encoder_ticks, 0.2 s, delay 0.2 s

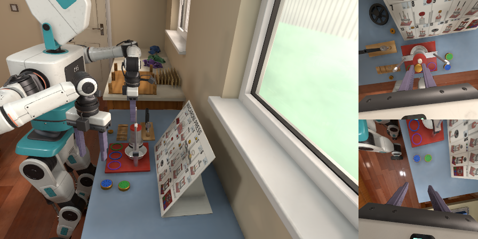R joints 107 84 -86 120 -78 107 -42, 340 -390 268, 0 0 -100, 98 -19 0, 68. L joints 103 2 -91 83 -77 91 91, 416 -63 239, 0 0 -100, 17 -99 0, 26. Torso joints 375. Base. Camera 596 -1013 786, 4 87 -49, 100 1 9
3265,3003,1066,3408,1158,3263,1574,68,3216,2069,1017,2995,1169,3087,3083,26,375,0,0,2048

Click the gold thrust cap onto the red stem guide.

3265,3003,1066,3408,1158,3262,1573,68,3208,2056,1010,2962,1161,3082,3062,0,375,0,0,2048
